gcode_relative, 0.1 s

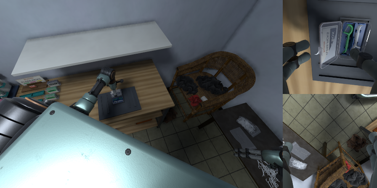R 347 -476 193, 0 0 -100, 0 100 0, 126, tips 0 -75 146, 12 74 147, -12 74 147. L 472 419 85, 6 6 -100, -76 -64 -9, 67, tips 0 42 141, 12 -41 142, -12 -41 142. Base. Head 24 58. Camera 116 27 818, 48 22 -85, 41 -91 0

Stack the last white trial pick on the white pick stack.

T2 G91 G1 X-0.6 Y1.5 Z-1.0 A0.0 B0.0 C-0.5 S60.4
T2 M100 (thumb) 0.0 -2.2 -2.7
T2 M100 (index) 0.0 5.6 -7.2
T2 M100 (middle) 0.0 5.9 -7.1
